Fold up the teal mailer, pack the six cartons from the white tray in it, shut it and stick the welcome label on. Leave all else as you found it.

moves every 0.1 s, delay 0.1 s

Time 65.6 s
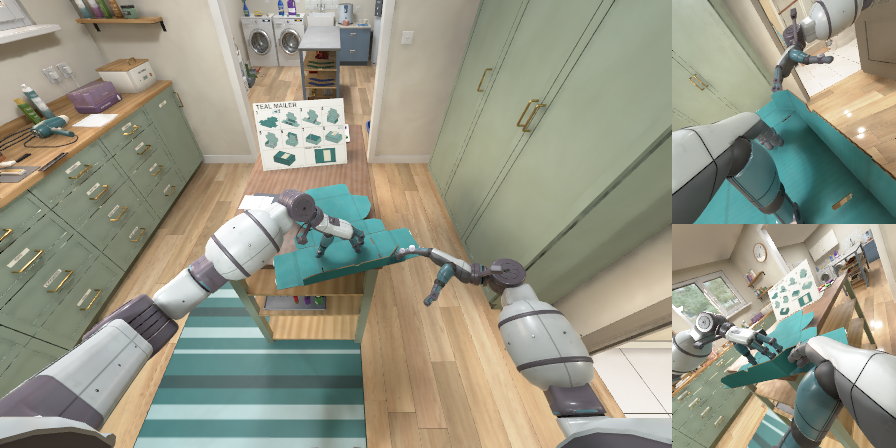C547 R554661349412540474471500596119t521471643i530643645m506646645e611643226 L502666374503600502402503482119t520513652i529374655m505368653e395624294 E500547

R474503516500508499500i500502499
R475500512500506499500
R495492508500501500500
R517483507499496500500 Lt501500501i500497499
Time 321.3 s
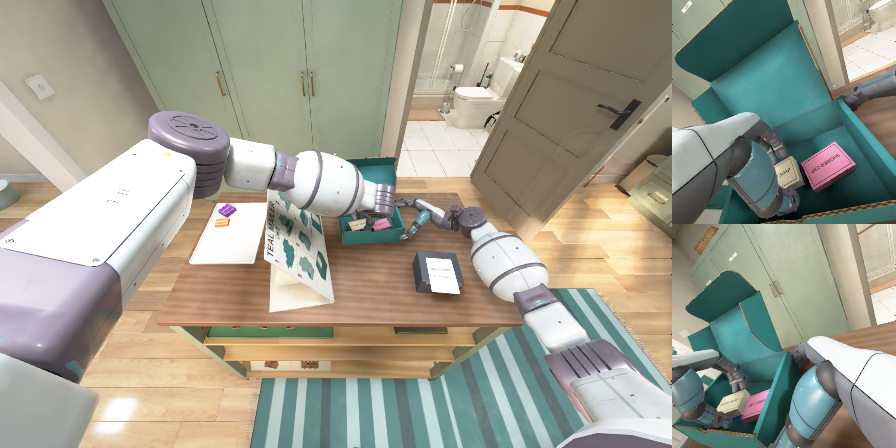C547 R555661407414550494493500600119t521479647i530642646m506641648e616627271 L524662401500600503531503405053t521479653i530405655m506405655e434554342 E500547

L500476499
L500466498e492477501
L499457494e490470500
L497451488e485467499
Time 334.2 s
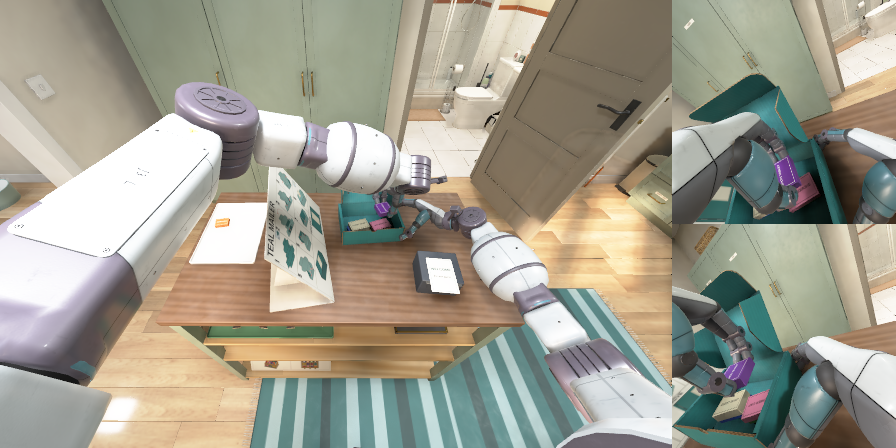C547 R555661407414550494493500600119t521479647i530643646m506641648e616627272 L543645403500600502531502405045t522474653i530408655m505407654e450545343 E500547

L499536499e506521498
L499527500e505514499
L499519500501501500500e504510498
L499517498e502510499
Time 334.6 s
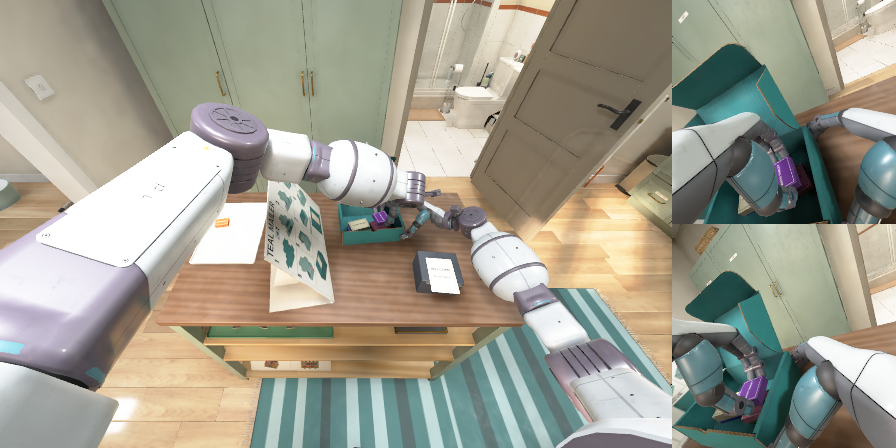C547 R555662407414550494493500600119t521479647i530643646m506641648e616627271 L543658403499600502530502405045t521474653i530408655m505407655e452553342 E500547

L500507500
L500503500
hold
Lt501492499i500506499m500502500
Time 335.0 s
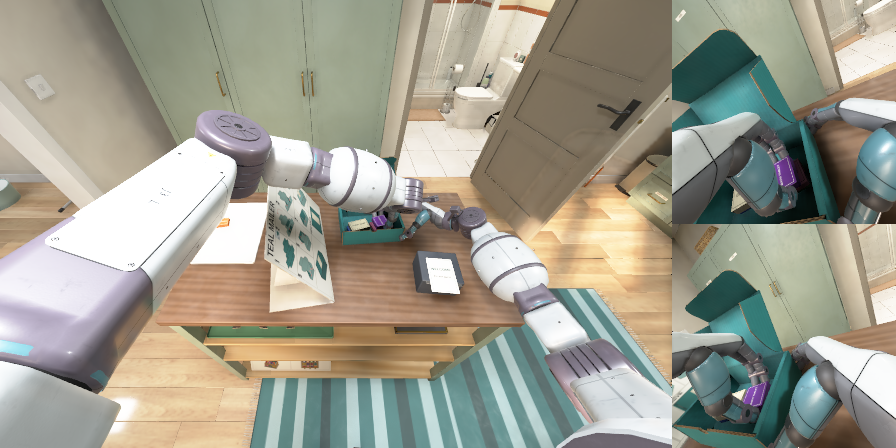C547 R555661407414550494493500600119t521479647i530643646m506641648e616627271 L543659403500600503530503405045t521474653i530409655m505407655e452554342 E500547

Lt500497500i500502500m500501500
Lt500501500i500499500m500499500
L500499500
Lt500499500
Lt500499500
Lt500502500i500498500m500498500
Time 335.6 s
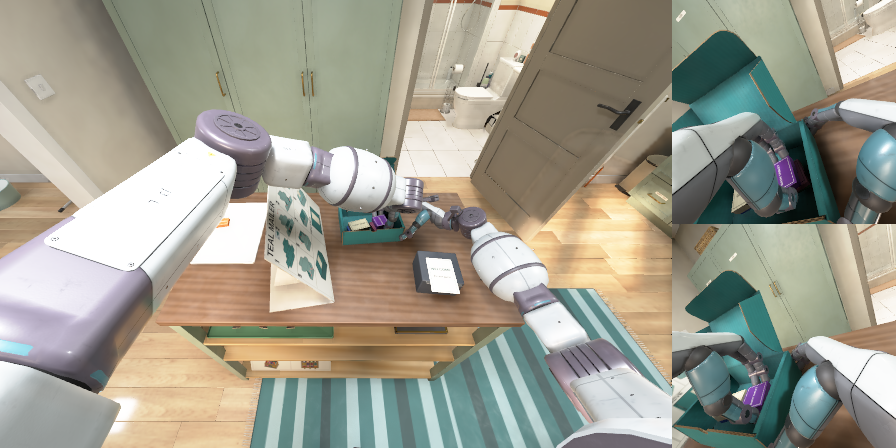C547 R555661407414550494493500600119t521479647i530643646m506641648e616627271 L543659403500600503530503405049t521475653i530407655m505406655e452554342 E500547

Lt500505500i500495500m500495500
Lt500506500i500495500m500496500
Lt500504500i500497500m500498500
hold
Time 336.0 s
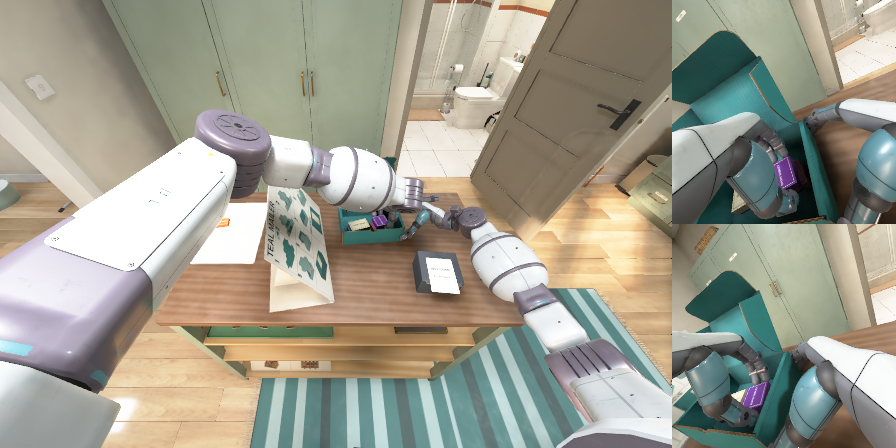C547 R555661407414550494493500600119t521479647i530643646m506641648e616627271 L543659403500600503530503405058t521480653i530402655m505402655e452554342 E500547

hold
L500499500
L500492500i500501500
L500482500
L500470499e494480502
L499462497e492474502
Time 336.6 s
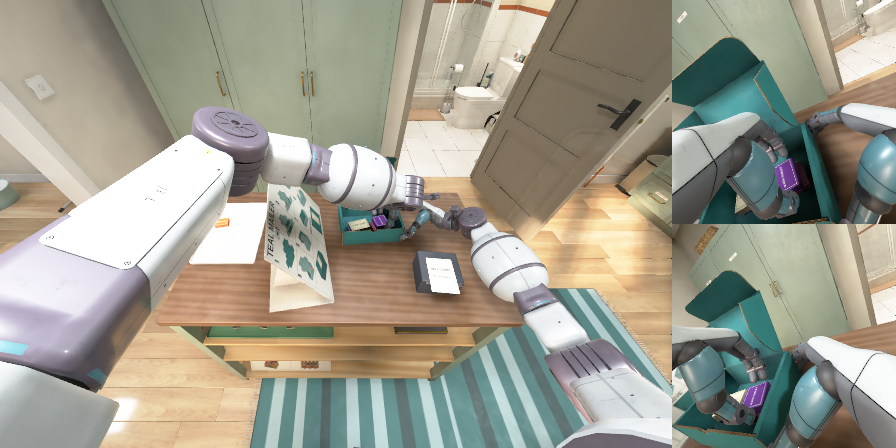C547 R555661407414550494493500600119t521479647i530643646m506641648e616627271 L543654403500600503530503405058t521481653i530403655m505402655e451550342 E500547

L497455489e486470502
L493454479e481468501
L486454474e474467500
L478455475e468467498
